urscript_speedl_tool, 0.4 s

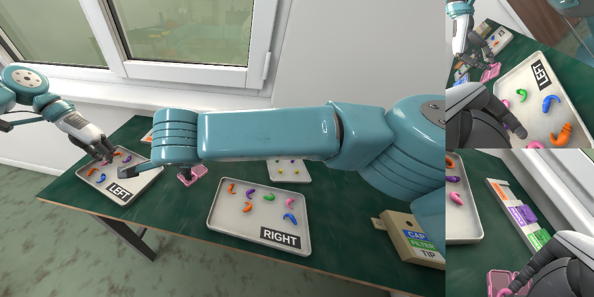R -90 329 263, 0 100 0, -15 0 99, 0, tips 16 35 124, 16 55 125, 7 44 66. L -348 332 318, 0 100 0, -97 0 23, 10, tips 15 -29 124, 15 -64 126, 7 -44 74. Base. Camera 357, 0 68 74, 100 0 0

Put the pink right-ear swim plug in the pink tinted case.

speedl(in_tool([-0.002, 0.000, 0.006, 0.00, 0.00, 0.00]), a=5) # right
rq_move(250) # right
set_thumb([-0.002, -0.019, 0.005]) # right
set_index([-0.002, 0.017, 0.004]) # right
set_middle([0.000, 0.000, 0.000]) # right
speedl(in_tool([0.002, 0.001, 0.009, 0.00, 0.00, 0.00]), a=5) # left
rq_move(255) # left
set_thumb([0.000, -0.017, 0.000]) # left
set_index([0.004, 0.021, 0.000]) # left
set_middle([0.000, 0.000, 0.000]) # left
set_base([0.000, 0.000, 0.000])
